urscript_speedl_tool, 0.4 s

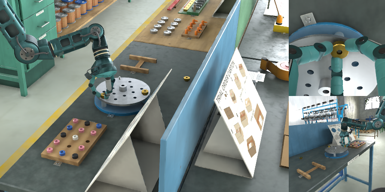R -144 874 1509, 0 100 0, -44 0 90, 19, tips 0 -15 150, 19 11 151, -14 8 150. Base. Camera 940, 1 50 86, 100 -1 0

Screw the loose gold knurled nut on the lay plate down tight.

speedl(in_tool([0.000, -0.001, -0.001, 0.00, -0.01, 0.64]), a=5)
rq_move(195)
set_thumb([0.000, -0.001, 0.003])
set_index([-0.003, -0.002, -0.005])
set_middle([0.001, -0.001, -0.002])
set_base([0.000, 0.000, 0.000])
